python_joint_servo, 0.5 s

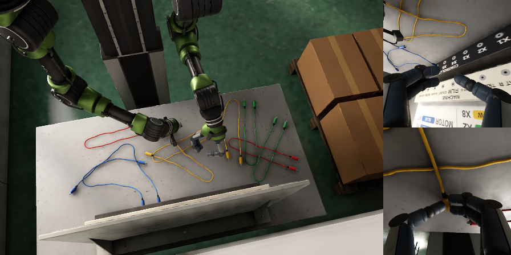R joints -57 -11 91 41 -65 125, 178 83 861, -22 -6 -97, 24 -97 0, 5, tips 0 -11 128, 12 10 131, -12 11 130. L joints 5 -35 137 -8 -52 -126, 371 201 1061, 37 -37 -85, 71 71 0, 24, tips 0 21 129, 12 -20 131, -12 -20 131. Torso joints 807. Base. Camera 694 88 2153, -37 8 -93, 19 98 0
right.servo_j([-0.987, -0.189, 1.590, 0.709, -1.130, 2.173])
right.gripper.move(0.005)
right.move_thumb(0.000, -0.011, 0.128)
right.move_index(0.012, 0.010, 0.131)
right.move_middle(-0.012, 0.011, 0.130)
left.servo_j([0.081, -0.617, 2.384, -0.137, -0.910, -2.199])
left.gripper.move(0.024)
left.move_thumb(0.000, 0.021, 0.129)
left.move_index(0.012, -0.020, 0.131)
left.move_middle(-0.012, -0.020, 0.131)
torso.move(0.807)
base.move(0.000, 0.000, 0.000)

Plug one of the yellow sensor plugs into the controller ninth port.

right.servo_j([-0.991, -0.183, 1.566, 0.716, -1.112, 2.163])
right.gripper.move(0.000)
right.move_thumb(0.000, -0.002, 0.123)
right.move_index(0.012, -0.001, 0.123)
right.move_middle(-0.012, 0.005, 0.127)
left.servo_j([0.082, -0.617, 2.384, -0.135, -0.910, -2.201])
